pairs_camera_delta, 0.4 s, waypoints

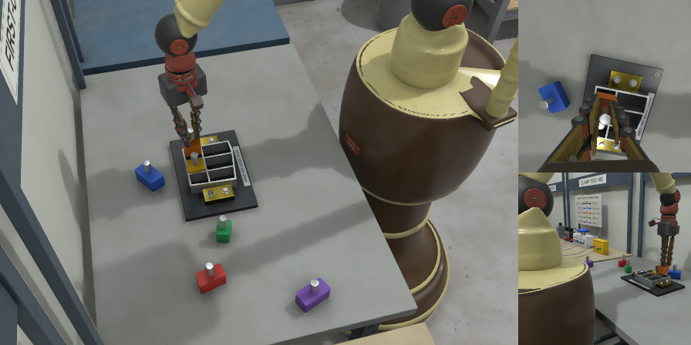R -161 -91 1289, 0 64 77, 88 -37 30, 16. Camera 1866, 0 -64 -77

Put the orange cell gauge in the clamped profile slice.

position x=-1 y=+1 z=+2 rotation rx=-0.1 ry=+0.0 rz=+0.0 grip=-16
